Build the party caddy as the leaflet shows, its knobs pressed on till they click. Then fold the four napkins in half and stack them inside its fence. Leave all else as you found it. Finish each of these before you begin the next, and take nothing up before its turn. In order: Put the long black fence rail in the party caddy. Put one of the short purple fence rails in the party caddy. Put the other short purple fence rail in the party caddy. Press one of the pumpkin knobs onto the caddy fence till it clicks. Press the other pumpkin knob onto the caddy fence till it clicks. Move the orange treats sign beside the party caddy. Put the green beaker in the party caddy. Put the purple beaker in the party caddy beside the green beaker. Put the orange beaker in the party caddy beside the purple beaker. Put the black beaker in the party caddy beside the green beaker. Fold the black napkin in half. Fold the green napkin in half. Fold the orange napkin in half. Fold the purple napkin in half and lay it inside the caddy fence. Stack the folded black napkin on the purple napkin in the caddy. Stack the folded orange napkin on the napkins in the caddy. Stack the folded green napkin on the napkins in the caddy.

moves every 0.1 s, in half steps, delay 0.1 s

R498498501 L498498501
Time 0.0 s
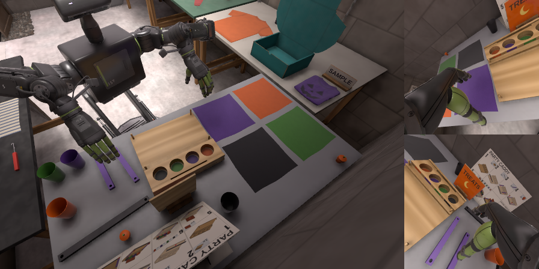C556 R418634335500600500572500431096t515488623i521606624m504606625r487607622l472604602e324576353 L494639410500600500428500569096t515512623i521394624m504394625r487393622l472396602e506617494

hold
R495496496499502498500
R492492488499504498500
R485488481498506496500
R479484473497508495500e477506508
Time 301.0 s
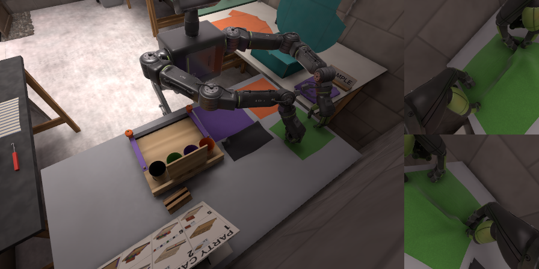C556 R604675370499600500572500431003t515539624i524556625m506559625r490541566l479539560e508626385 L640676394499600500469500595048t515485625i524422626m506421626r490460566l479461559e617630491

R497486499t500503500i500495500m500496500 L496488500
R496482502t500505500i499494499m500495500 L497488499
R496482502t500506500i499494498m500495500 L498488501
R497480499t500507499m500494499 L498486501
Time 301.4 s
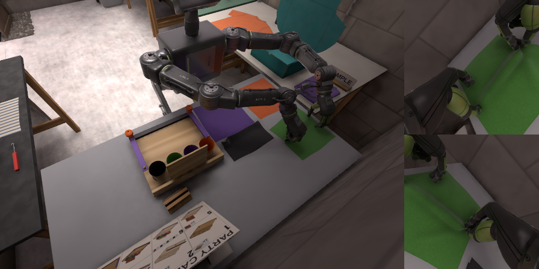C556 R604673370499600500572500431000t515540625i525552626m506555626r490541566l479539560e508625385 L640674394500600500469500595055t515488625i524419625m506418625r490460566l479461559e617630491

R498480501t501502499m500493500 L498486501
R496480502t501503498i499497499m500495499 L498486501
R496482502t501510497i498497499m499496497l500500499 L496486502
R496484500t502517495i498495498m499495496r500500497l500500498 L496488500
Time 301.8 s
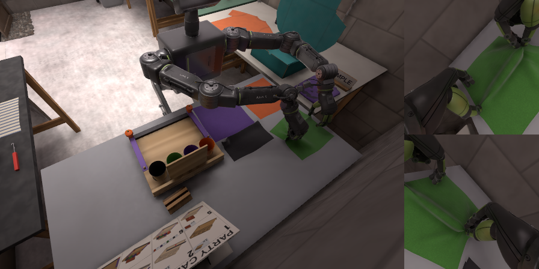C556 R604669370499600500572500431000t515538626i525550625m507551627r490541566l479539560e509623385 L641672394499600500469500595055t515488625i524418625m506418625r490460566l479461559e617629491

R498488501t502521493i497493497m499493495l501500497 L497492499
R497492499r500500497 L497494499
R498494501r500500497l501501497 L498494501
hold
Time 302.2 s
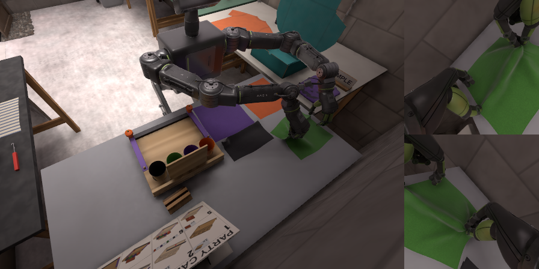C556 R604667370499600500572500431000t514541625i524551626m506552626r490540563l479539557e509622386 L640671394500600500468500595055t515488625i524418625m506418625r490460566l479461559e617629491

R496496502i498491497r500500497l500500498
Rr500500497l500500498
Rl500500498
Rr500501497l500501498
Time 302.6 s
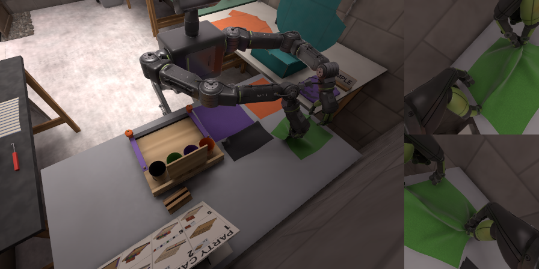C556 R604667370499600500572500431000t514541625i524550626m506552626r490540560l479539554e509622386 L640671394500600500469500595055t515488625i524418625m506418625r490460566l479461559e617629491

Rl500501498
hold
Rr500501499l500501499 L496498502
Rl500501499 L493500504
Rr499501499 L489500506500498500500
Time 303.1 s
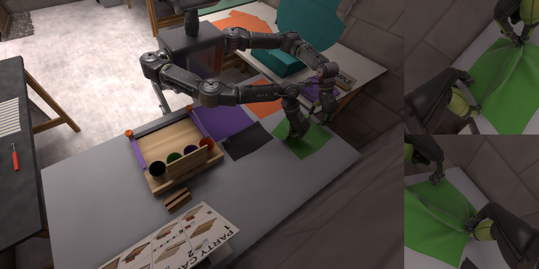C556 R604667370499600500572500431000t514541625i524549625m506552626r490542557l478541551e509622386 L640671394500600500469500595055t515488625i524418625m506418625r490460566l479461559e617629491

Rr499501499 L487502509503496501500
L483504511503496501500
L480506513503496501500
L481508512503496501500
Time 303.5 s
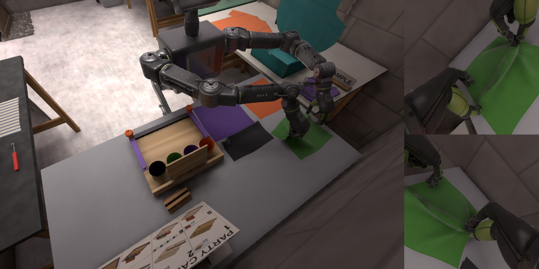C556 R604667370499600500572500431000t514541625i524549625m506552626r490543556l478541551e509622386 L638672396499600501466498594055t515488625i524418625m506418625r490460566l479461559e617629493

L487508509503496501500
L489510506
L493510504500498500500
L496508502
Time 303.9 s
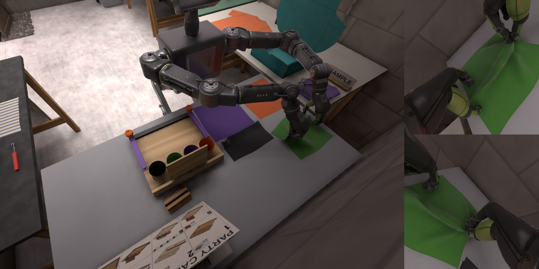C556 R604667370499600500572500431000t514541625i524549625m506552626r490543556l478541551e509622386 L635675398498600503464497593055t515488625i524418625m506418625r490460566l479461559e617629495

L498506501
hold
hold
hold
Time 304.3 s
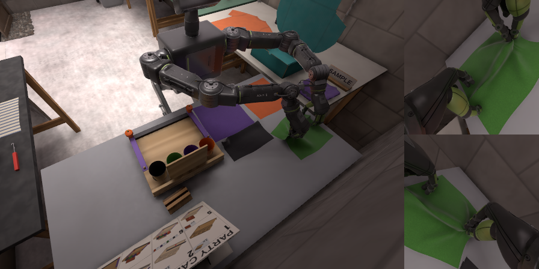C556 R604667370499600500572500431000t514541625i524549625m506552626r490543556l478541551e509622386 L635676398498600503464497593055t515488625i524418625m506418625r490460566l479461559e617630495

L497498499
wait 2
L498500501
L496500502
L496500505
L495498507
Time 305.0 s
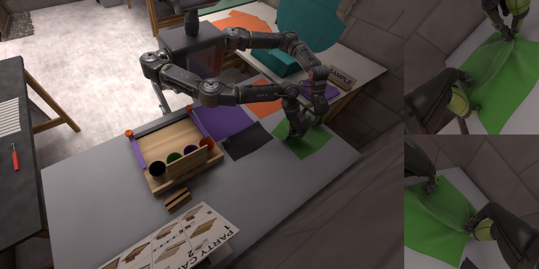C556 R604667370499600500572500431000t514541625i524549625m506552626r490543556l478541551e509622386 L635677398498600503464497593055t515488625i524418625m506418625r490460566l479461559e617630495

L493498508
L492498506
L494498505
L495500507
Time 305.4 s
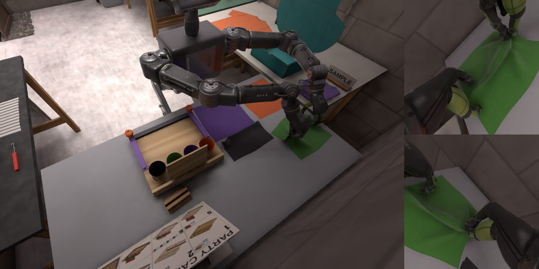C556 R604667370499600500572500431000t514541625i524549625m506552626r490543556l478541551e509622386 L634677399498600503464497593055t515488625i524418625m506418625r490460566l479461559e617630497

L495500507
L495498507
Lm500502500
Lm500503500
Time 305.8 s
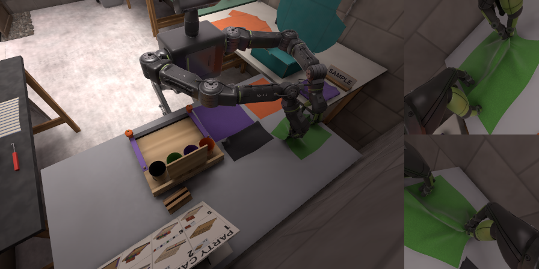C556 R604667370499600500572500431000t514541625i524549625m506552626r490543556l478541551e509622386 L634677400498600502464497593056t515488625i524418625m506417625r490460566l479461559e617630498

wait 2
Lt500495500i500505500m500506500
Lm500505500
Lt500495500i500505500m500505500
Lt500496500i500505500m500505500
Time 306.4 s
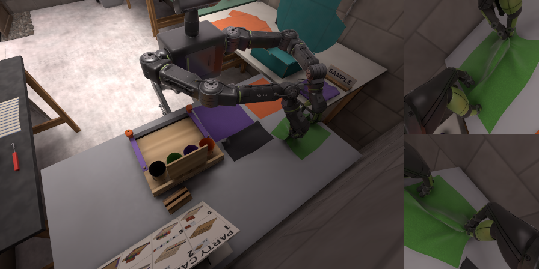C556 R604667370499600500572500431000t514541625i524549625m506552626r490543556l478541551e509622386 L634677401498600503464497593049t515485625i524422626m506421625r490460566l479461559e617630498

Lt500496500i500505500m500505500
Lt500496500i500505500m500505500
Lt500496500i500506500m500506500
Lt500496500i500506500
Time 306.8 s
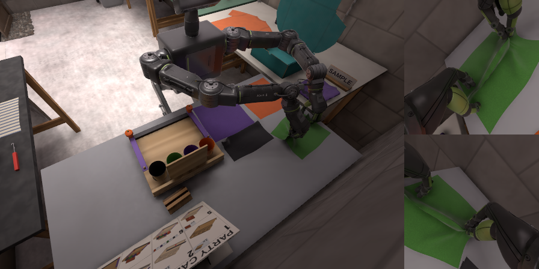C556 R604667370499600500572500431000t514541625i524549625m506552626r490543556l478541551e509622386 L634677401498600503464497593039t515481625i524428626m506425626r490460566l479461559e617630498

Lt500495500i500506500m500506500
Lt500495500i500506500m500506500
Lt500495500i500506500m500506500
Lt500495500i500506500m500506500
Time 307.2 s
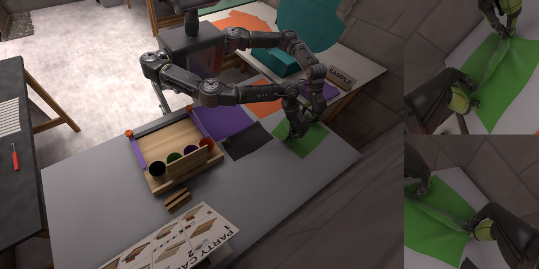C556 R604667370499600500572500431000t514541625i524549625m506552626r490543556l478541551e509622386 L634677401498600503464497593028t515475625i524435626m506430626r490460566l479461559e617630498

Lt500495500i500506500m500506500
Lt500495500i500506500m500507500
Lt500495500i500506500m500507499
Lt500495500i500507500m500507499
